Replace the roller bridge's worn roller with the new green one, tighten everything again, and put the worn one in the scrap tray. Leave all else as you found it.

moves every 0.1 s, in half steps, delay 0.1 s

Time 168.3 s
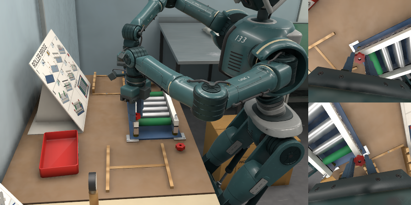C526 R481640572500600500401500517031e519559630 L488639499500600500554500584031e538593442

R500500500500454500500 L500500500500454500500
R500500500500428500500 L500500500500428500500
R498500500500406500500 L500500500500408500500
R500500500500398500500 L500500500500398500500
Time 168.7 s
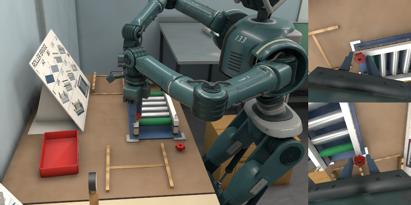C526 R481640572500600500401500484039e519561631 L488639499500600500523500597039e538593442

R500500500500398500500 L500500500500396500500
R500500500500396500500e500510504 L500500500500396500500
R498502500500396502500 L500500500500396500500e498498502
R500500500500396502500 L500500500500396500500
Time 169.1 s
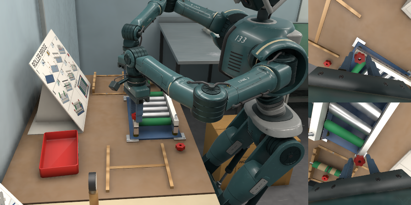C526 R481640572501600500442500418039e518564633 L488639499500600500448500585039e537594443

R500500500500396500500 L500500500500396500500
R500502500500396500500 L500502500500396500500
R500500500500396500500 L500500500500396500500
R502500500500396500500 L500500500500396500500
